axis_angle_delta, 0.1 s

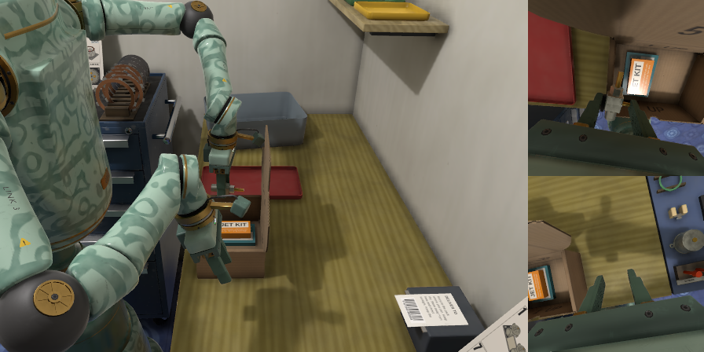R 393 -204 942, 35 -2 -94, -4 -100 0, 40. L 397 108 917, -1 1 -100, -19 -98 0, 45. Base. Camera 391 -804 1507, 10 85 -52, 99 -10 3

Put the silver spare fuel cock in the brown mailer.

right position: 0.0 0.0 0.0
left position: 0.2 -5.7 0.1; rotation: -0.17 -0.06 0.98 3.1; gripper: 4.1
base: 0.0 0.0 0.0
